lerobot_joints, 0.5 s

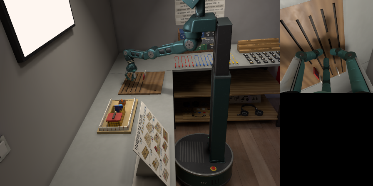R joints 24 66 26 12 -115 24, 617 -223 93, 20 -15 -97, 67 -69 25, 23, tips 0 -20 152, 17 10 152, -18 10 153. Torso joints 635. Base. Camera 107 1624 992, 21 -85 -48, -98 -17 -11
{"j1.pos": 23.7, "j2.pos": 65.6, "j3.pos": 26.3, "j4.pos": 12.1, "j5.pos": -114.7, "j6.pos": 23.8, "grip.pos": 16, "thumb_x.pos": 0.0, "thumb_y.pos": -19.9, "thumb_z.pos": 152.3, "index_x.pos": 17.3, "index_y.pos": 10.0, "index_z.pos": 152.4, "middle_x.pos": -17.5, "middle_y.pos": 10.1, "middle_z.pos": 152.8, "t1.pos": 635.4, "forward.pos": 0.0, "left.pos": 0.0, "turn_left.pos": 0.0}

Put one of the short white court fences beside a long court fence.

{"j1.pos": 37.0, "j2.pos": 63.5, "j3.pos": 31.4, "j4.pos": 30.0, "j5.pos": -110.3, "j6.pos": 52.9, "grip.pos": 16, "thumb_x.pos": 0.0, "thumb_y.pos": -19.9, "thumb_z.pos": 152.3, "index_x.pos": 17.6, "index_y.pos": 9.6, "index_z.pos": 152.4, "middle_x.pos": -17.2, "middle_y.pos": 10.1, "middle_z.pos": 152.7, "t1.pos": 635.4, "forward.pos": 0.0, "left.pos": 0.0, "turn_left.pos": 0.0}
